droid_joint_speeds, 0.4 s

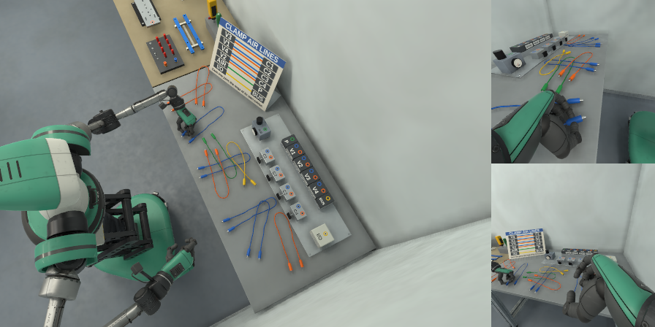R joints 75 112 -56 128 140 -39 9, 410 -261 321, 8 71 -70, 98 9 20, 15, tips 17 26 106, 17 68 107, 6 44 75, -10 40 66, -21 39 59. L joints 29 38 -1 75 82 -92 -37, 483 312 2, -34 -37 -87, -73 69 -1, 0, tips 19 -35 107, 19 -56 108, 7 -45 63, -10 -42 56, -22 -42 51. Torso joints 228. Base. Camera 577 -460 1425, 10 35 -93, 96 -27 0

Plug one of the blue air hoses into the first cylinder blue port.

[0.00, 0.00, 0.00, 0.00, 0.00, 0.00, 0.00, 0.84, 0.000, 0.000, 0.000, 0.000, 0.000, 0.000, 0.000, 0.000, 0.000, 0.000, 0.000, 0.000, 0.000, 0.000, 0.000, 0.02, 0.06, -0.03, 0.57, -0.11, 0.00, 0.32, 1.00, 0.000, 0.000, 0.000, 0.000, 0.000, 0.000, 0.000, 0.000, 0.000, 0.000, 0.000, 0.000, 0.000, 0.000, 0.000, 0.000, 0.000, 0.000, 0.000]
